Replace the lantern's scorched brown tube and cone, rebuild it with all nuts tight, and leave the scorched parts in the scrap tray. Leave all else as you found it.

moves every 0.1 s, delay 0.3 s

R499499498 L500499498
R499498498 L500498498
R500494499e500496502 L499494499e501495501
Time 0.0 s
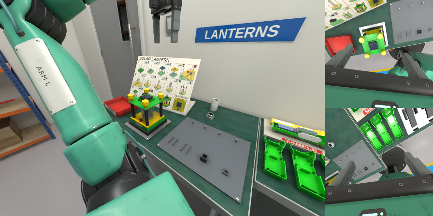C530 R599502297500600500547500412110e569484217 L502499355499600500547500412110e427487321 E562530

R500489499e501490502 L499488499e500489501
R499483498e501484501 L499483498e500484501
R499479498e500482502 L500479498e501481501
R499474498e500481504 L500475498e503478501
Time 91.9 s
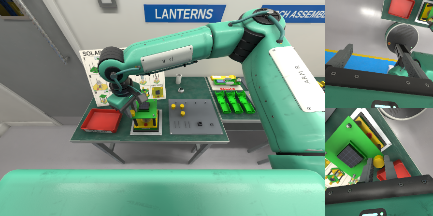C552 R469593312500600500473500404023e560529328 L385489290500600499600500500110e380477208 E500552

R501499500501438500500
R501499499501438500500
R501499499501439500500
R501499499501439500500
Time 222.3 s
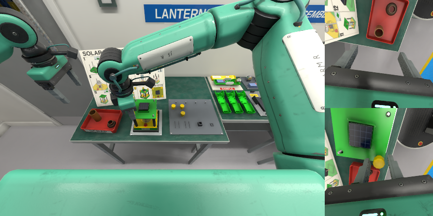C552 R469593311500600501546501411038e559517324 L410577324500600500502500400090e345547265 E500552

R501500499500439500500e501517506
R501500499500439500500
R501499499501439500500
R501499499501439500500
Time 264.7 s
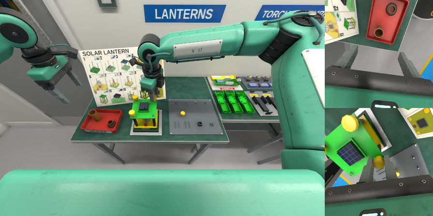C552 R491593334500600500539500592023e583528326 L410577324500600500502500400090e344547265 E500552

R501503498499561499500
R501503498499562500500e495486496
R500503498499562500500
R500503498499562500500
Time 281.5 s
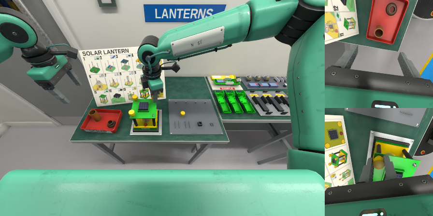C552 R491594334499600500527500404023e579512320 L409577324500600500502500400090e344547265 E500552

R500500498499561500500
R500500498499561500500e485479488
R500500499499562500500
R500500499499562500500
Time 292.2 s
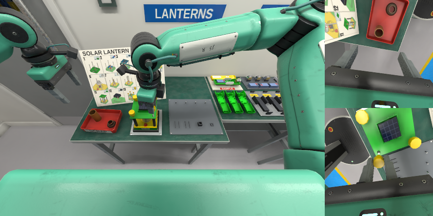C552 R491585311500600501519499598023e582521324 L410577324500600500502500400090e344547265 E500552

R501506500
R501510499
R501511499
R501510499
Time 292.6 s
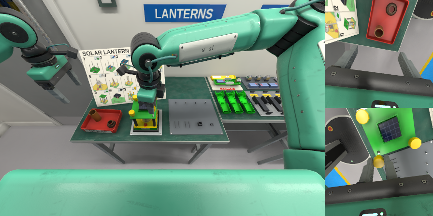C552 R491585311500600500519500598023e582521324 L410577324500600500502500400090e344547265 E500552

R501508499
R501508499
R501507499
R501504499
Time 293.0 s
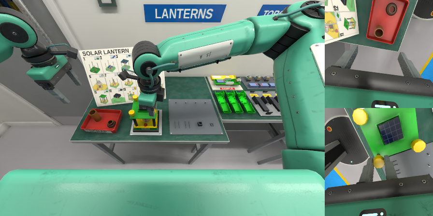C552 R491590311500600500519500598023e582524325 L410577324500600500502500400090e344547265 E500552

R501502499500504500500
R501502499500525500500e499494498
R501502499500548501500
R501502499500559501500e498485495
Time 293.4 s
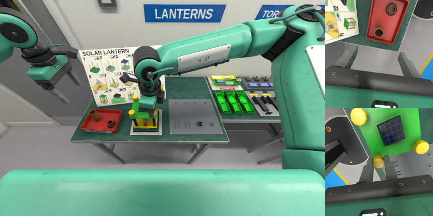C552 R491592311500600501519499598023e582525325 L410577324500600500502500400090e344547265 E500552

R501502499500561500500
R501502499500562500500e496483494
R501502499500562501500
R501502499500562500500e495481492
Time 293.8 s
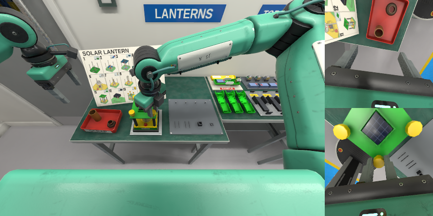C552 R491593311500600501576499564023e581519323 L410577325500600500502500400090e344547265 E500552

R501502499500562500500
R501502499500562500500e493479491
R501502499500562500500
R501502499501562500500e491478489
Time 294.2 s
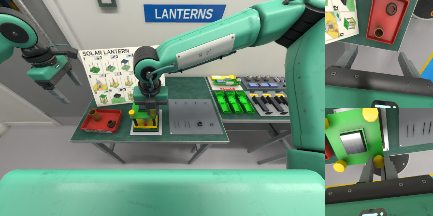C552 R491592312501600500598499480023e579510320 L409577325500600500502500400090e344547265 E500552

R501502499500562500500
R501502499500562500500e488477486
R501502499501562500500
R501503499500562500500e484475483
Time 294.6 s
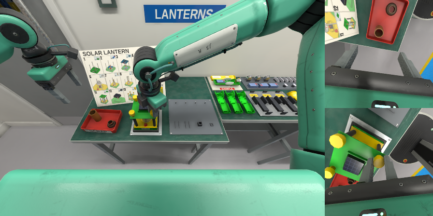C552 R491593312501600500546500411023e576502315 L409577325500600500502500400090e344547265 E500552

R501503499500562500500
R501503499501562500500
R501503499500562500500e478475478
R501503499500562500500
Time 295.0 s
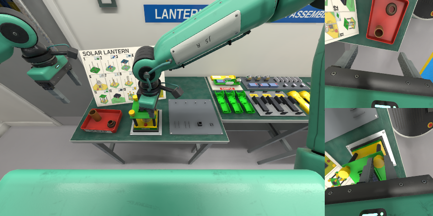C552 R491593312500600500459500409023e571490308 L409577325500600500502500400090e344547265 E500552

R501503499500562499500
R501503499500562499500
R501503498500562499500
R501503498500562499500
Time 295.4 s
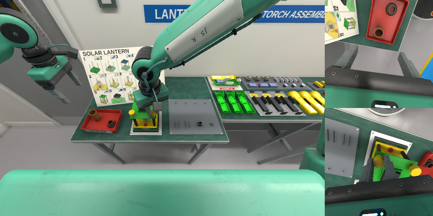C552 R491593312500600500406500465023e565482300 L410577325500600500502500400090e344547265 E500552

R501503499500558499500
R501503499501537499500e481494485
hold
R501503499500503500500
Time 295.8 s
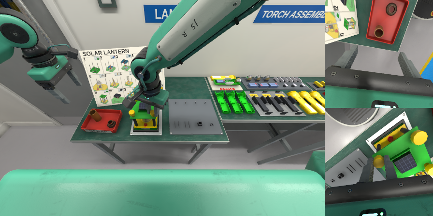C552 R491593312500600500420500561023e551472286 L410577325500600500502500400090e344547265 E500552

hold
R501503499500496500515
R501503499500475500500
R501502499500452500500
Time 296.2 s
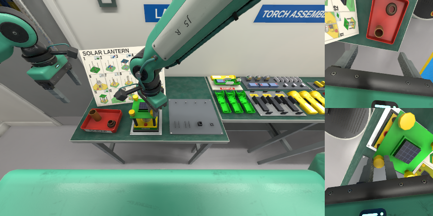C552 R491592312500600501436500576023e550471284 L410577325500600500502500400090e344547265 E500552

R501499499500441500500
R501499499500439500500
R500499498500439500500
R500499499500439500500e522525528
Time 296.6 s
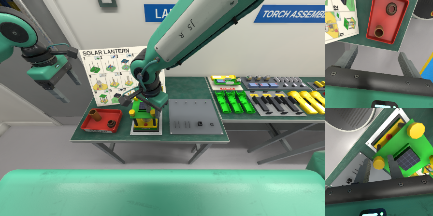C552 R491593312501600500413500549038e555474289 L410577325500600500502500400090e345547265 E500552

R501499499500440500500
R501499499500440500500e518526524
R501500499500439500500
R501500499500439500500e515527520
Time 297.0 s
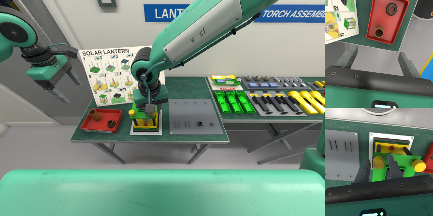C552 R491593311501600500407501462038e566484302 L410577324500600500502500400090e344547265 E500552

R501500499500439500500
R501499499500439500500e511525516
R501499499500439500500
R501500499500439500500e508524514
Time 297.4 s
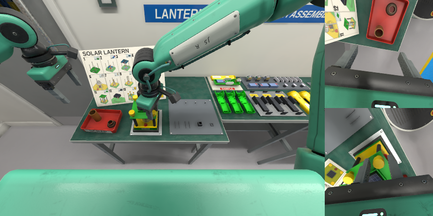C552 R491593311501600501471501404038e573495311 L410577324500600500502500400090e344547265 E500552

R501500499500439500500
R501499499500439500500e506523511
R501499499500439500500
R501499499500439500500e504521509
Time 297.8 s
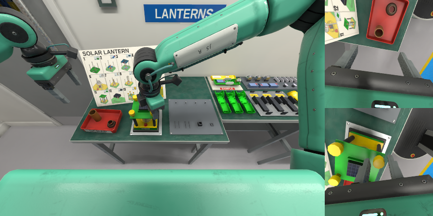C552 R491593311500600501566500425038e578508318 L410577324500600500502500400090e344547265 E500552

R501500499500439500500
R501500499500439500500e502518507
R501500499500439499500
R501499499501439500500
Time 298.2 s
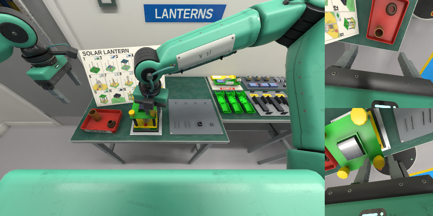C552 R491593311500600501600500493038e580515321 L410577324500600500502500400090e344547265 E500552

R501499499500439500500e502519506
R501500499500447500462
R501500499500488500500
R501499499500533500500e498490497
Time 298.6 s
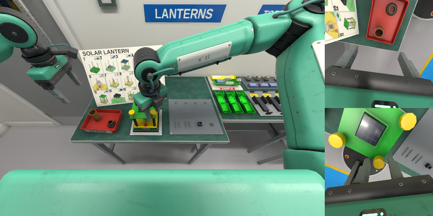C552 R491593311500600501568499574038e582523324 L410577324500600500502500400090e344547265 E500552

R501499499500557500500
R501499499500562500500
R501499499500562500500e496482494
R501499499500561500500
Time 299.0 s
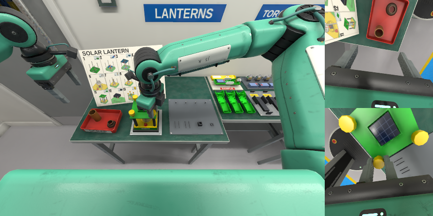C552 R491593311500600500560500580023e581522324 L410577324500600500502500400090e344547265 E500552

R501499499500561500500e495480492
R501499499500561500500
R501499499500561500500
R501499499500561500500e493479491
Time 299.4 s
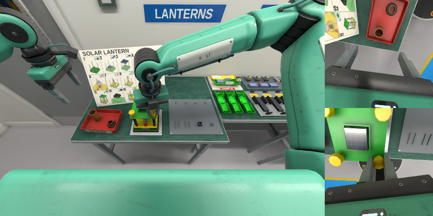C552 R491594311500600500599500513023e581517322 L410577324500600500502500400090e344547265 E500552

R501499499500561500500
R501499499500562500500e491477488
R501499499500562500500
R501499499500561500500e488476485
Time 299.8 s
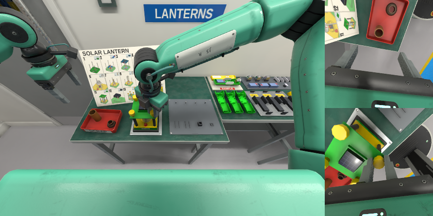C552 R491593311500600500572500431023e578508318 L410577324500600500502500400090e344547265 E500552

R501499499500561500500
R501499498500561500500
R501499498500561500500e483475481
R501499498500561500500
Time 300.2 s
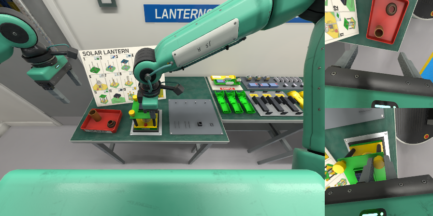C552 R491593311500600500479500402023e573495311 L410577324500600500502500400090e344547265 E500552

R501499499500561500500
R501499499500561500500
R501499499500561500500e474476474
R501499499500561500500
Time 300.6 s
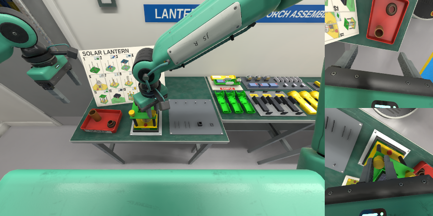C552 R491594311500600500416500446023e568487304 L410577324500600500502500400090e344547265 E500552

R501499499500561500500
R501499499500557499500
R501499499501536499500
R501499499501513499500
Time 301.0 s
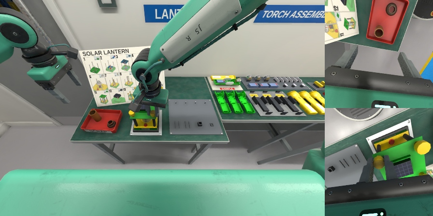C552 R491594311500600500409500542023e556475291 L410577324500600500502500400090e344547265 E500552

hold
R501499499500500500500
R501499499500496500515
R501499499500475500500
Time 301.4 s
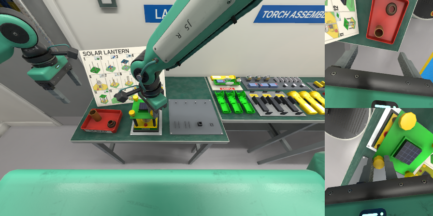C552 R491594312500600500436500577023e551472285 L410577325500600500502500400090e345547265 E500552

R501499499500452500500
R501500500500441500500
R501500500500439500500
R501499499500439500500
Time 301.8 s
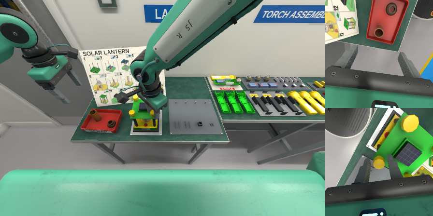C552 R491594311500600500419500559038e556475291 L410577325500600500502500400090e345547265 E500552

R501499498500439500500
R501499498500439500500e520527524
R501500499500439500500
R501500499500439500500e515527521
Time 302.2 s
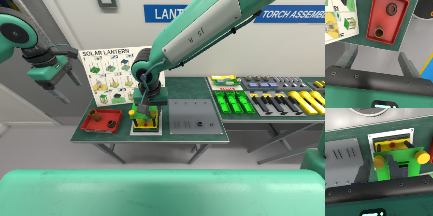C552 R491594311501600500401501484038e564482300 L410577324500600500502500400090e344547265 E500552

R501499500500439500500
R501499499500439500500e512526518
R501500499500440500500
R501500499500439500500e509524514
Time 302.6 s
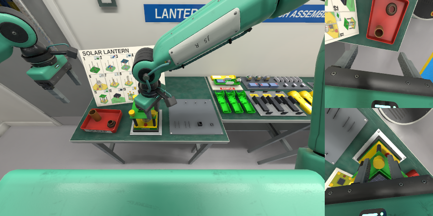C552 R491593311501600500451501413038e572493310 L410577324500600500502500400090e344547265 E500552

R501499499500439500500
R501499499500439500500
R501500499500439500500e506523511
R501500499500439500500
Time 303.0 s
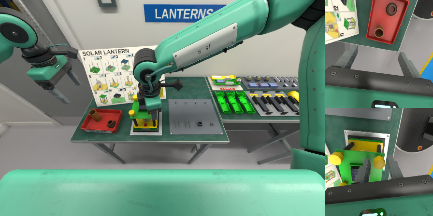C552 R491593312501600501547500412038e578506317 L410577324500600500502500400090e344547265 E500552

R500499499500439500500e503520509
R500499499500439500500
R501499499500439500500e502519507
R501500499500439499500
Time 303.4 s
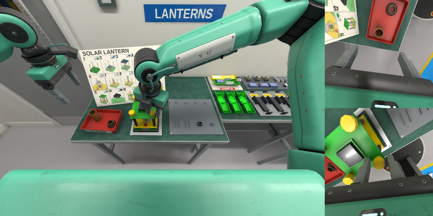C552 R491593311500600501598500482038e580516322 L410577324500600500502500400090e344547265 E500552

R501500499500439500500e502518506
R501499499500439500500
R501499499501447500462
R501500499501488500500e499503501
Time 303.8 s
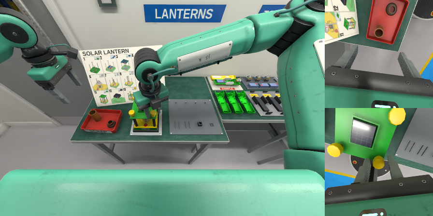C552 R491593311500600501582499557038e581522324 L410577324500600500502500400090e344547265 E500552

R501500499500533500500
R501500499500557500500e498484495
R501500498500562500500
R501500498500561500500e497482494
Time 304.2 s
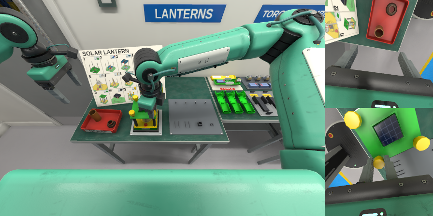C552 R491593311500600501535499594023e582526325 L410577324500600500502500400090e344547265 E500552

R501500499500561500500
R501500499500561500500e496482493
R501500499500562500500
R501500498500561500500e495481492
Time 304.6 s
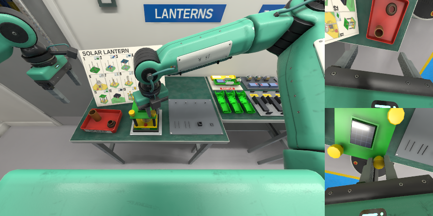C552 R491593311500600501594499535023e581519323 L410577324500600500502500400090e344547265 E500552

R500500498500561501500
R500500499500561500500e492478490
R500500499500561500500
R500500499500561500500
